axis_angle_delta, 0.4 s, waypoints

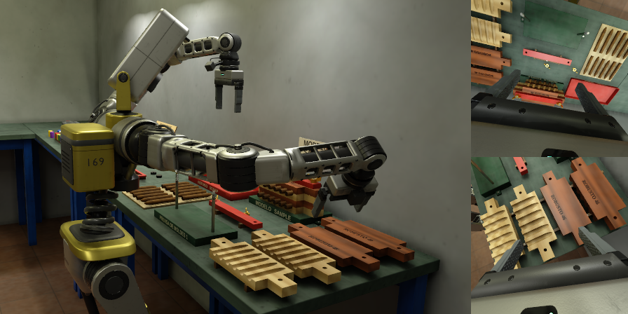R 418 -494 1050, 19 57 -80, 97 -24 5, 110. L 403 25 1257, 0 0 -100, 0 100 0, 110. Base. Camera -403 -1316 1400, 52 83 -19, 85 -53 3

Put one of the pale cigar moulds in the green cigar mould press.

right position: -3.3 -2.4 -0.2; rotation: -0.49 0.24 0.83 16.2
left position: 0.3 -0.1 -0.2; rotation: -0.01 -0.62 -0.78 1.2
base: 0.0 0.0 0.0
